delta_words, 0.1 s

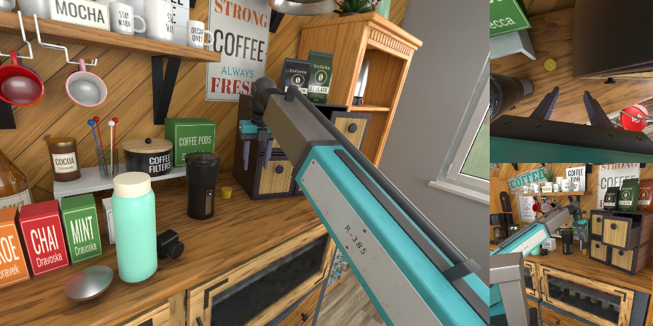R 65 273 764, 3 97 24, 97 -8 21, 62. Camera 446, 3 33 94, 100 -10 0

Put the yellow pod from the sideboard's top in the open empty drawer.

R left 46 down 19 away 14 tipnear 2 ccw 1
